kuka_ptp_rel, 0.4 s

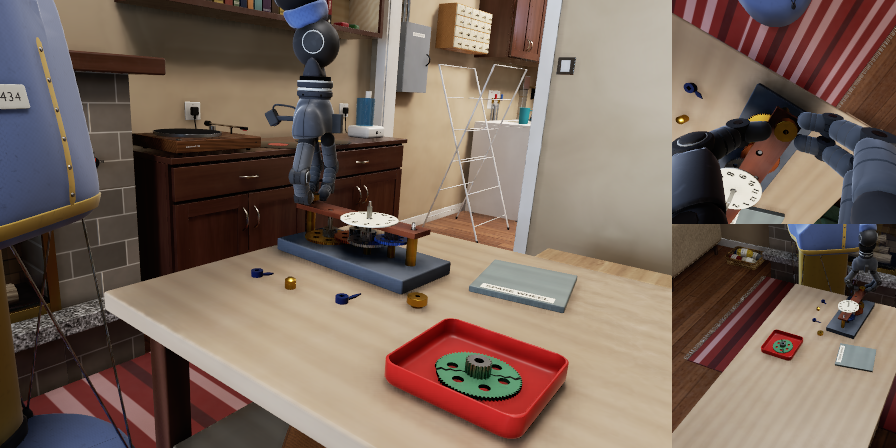R joints 118 17 -110 112 -70 20 99, 660 40 85, 0 0 -100, 9 100 0, 28, tips 0 -26 158, 15 25 160, -15 24 160. Torso joints 512. Camera 845 -822 278, -15 95 -26, 98 17 4

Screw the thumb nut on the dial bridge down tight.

PTP_REL {A1 2.60, A2 -0.97, A3 -3.64, A4 0.35, A5 4.24, A6 0.93, A7 -41.37}
GRIP(26.9)
SET_thumb({thumb_x 0.0, thumb_y 0.9, thumb_z 0.9})
SET_torso({t1 1.9})
